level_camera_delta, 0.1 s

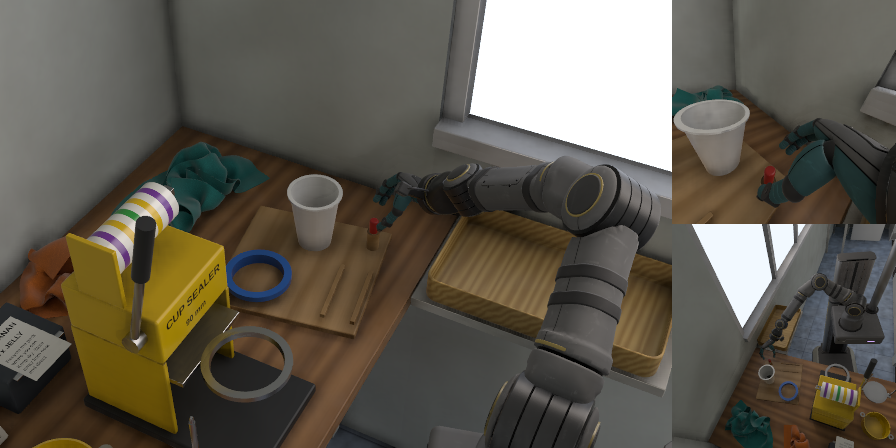R 96 968 1110, -58 81 3, -1 -4 100, 52, tips 13 6 104, 17 70 105, 3 72 105. Base. Camera 1063, 1 67 74, 100 -2 0

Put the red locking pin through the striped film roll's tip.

R492521500500500500480t500511500i500489500m500488500 B500500500
